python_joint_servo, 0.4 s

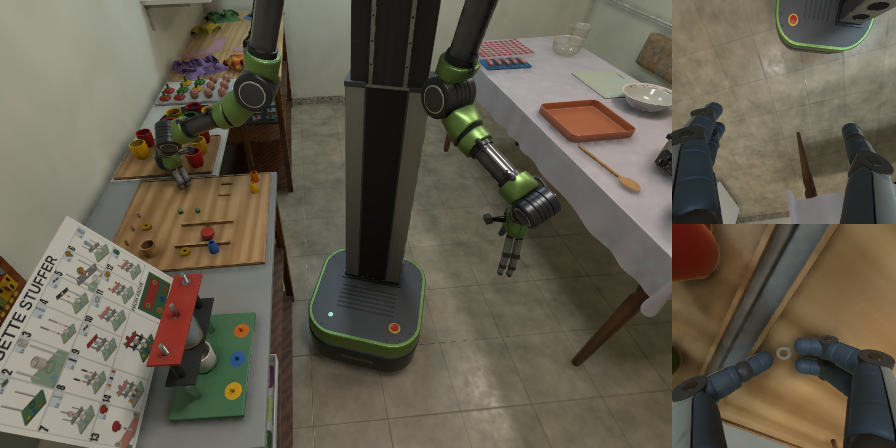R joints 82 9 59 -38 -41 -118, 95 -681 8, 0 0 -100, 52 85 0, 20, tips 0 -19 129, 12 18 131, -12 18 131. L joints 47 -18 90 -28 -100 -45, 170 390 24, 0 0 -100, -100 0 0, 126, tips 0 75 145, 12 -74 147, -12 -74 147. Torso joints 816. Base. Camera 941 119 809, -69 -19 -70, -25 97 -2
right.servo_j([1.440, 0.165, 1.022, -0.665, -0.721, -2.053])
right.gripper.move(0.020)
right.move_thumb(0.000, -0.019, 0.129)
right.move_index(0.012, 0.018, 0.131)
right.move_middle(-0.012, 0.018, 0.131)
left.servo_j([0.816, -0.314, 1.569, -0.492, -1.754, -0.779])
left.gripper.move(0.126)
left.move_thumb(0.000, 0.075, 0.145)
left.move_index(0.012, -0.074, 0.147)
left.move_middle(-0.012, -0.074, 0.147)
torso.move(0.816)
base.move(0.000, 0.000, 0.000)

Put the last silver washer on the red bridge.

right.servo_j([1.439, 0.166, 1.016, -0.666, -0.719, -2.051])
right.gripper.move(0.010)
right.move_thumb(0.000, -0.015, 0.130)
right.move_index(0.012, 0.013, 0.131)
right.move_middle(-0.012, 0.013, 0.131)
left.servo_j([0.815, -0.315, 1.570, -0.492, -1.755, -0.778])
